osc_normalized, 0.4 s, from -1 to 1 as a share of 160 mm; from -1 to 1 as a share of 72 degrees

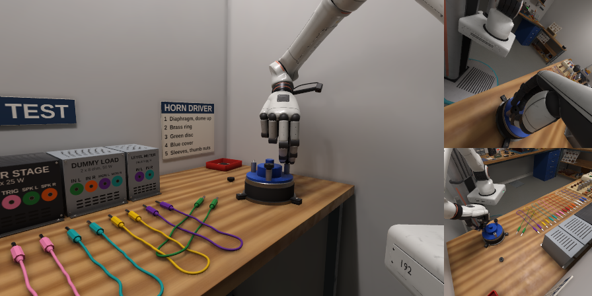R 261 -451 916, 0 0 -100, 20 98 0, 17, tips 21 46 177, 34 84 178, 8 83 177, -14 60 80, -31 59 72. Base. Camera 422 260 1038, 4 -99 -14, -100 -4 0

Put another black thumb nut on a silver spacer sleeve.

[-0.002, -0.004, 0.004, 0.006, 0.007, 0.104, 0.73, -0.015, -0.081, 0.020, 0.007, 0.042, 0.011, -0.005, 0.024, 0.007, 0.000, 0.000, 0.000, 0.000, 0.000, 0.000, 0.000, 0.000, 0.000]
